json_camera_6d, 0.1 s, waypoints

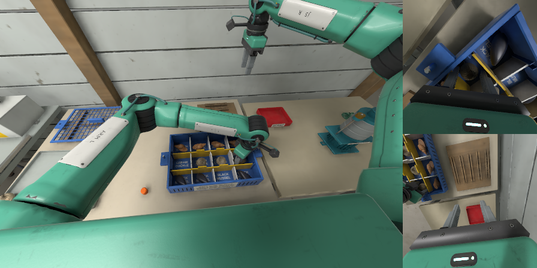R 189 -280 567, 0 61 79, -10 -79 60, 50. L 178 110 606, 0 61 79, -73 54 -42, 52. Base. Camera 578, 0 -61 -79
{"right": {"position": [0.189, -0.280, 0.567], "rotation": [-0.995, 0.076, -0.060, -0.097, -0.790, 0.605], "gripper": 0.050}, "left": {"position": [0.178, 0.110, 0.606], "rotation": [0.683, 0.582, -0.442, -0.731, 0.541, -0.417], "gripper": 0.052}, "base": [0.000, 0.000, 0.000]}

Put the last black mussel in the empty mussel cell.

{"right": {"position": [0.188, -0.280, 0.567], "rotation": [-0.995, 0.077, -0.060, -0.097, -0.793, 0.602], "gripper": 0.050}, "left": {"position": [0.177, 0.076, 0.561], "rotation": [0.682, 0.582, -0.442, -0.731, 0.543, -0.414], "gripper": 0.052}, "base": [0.000, 0.000, 0.000]}
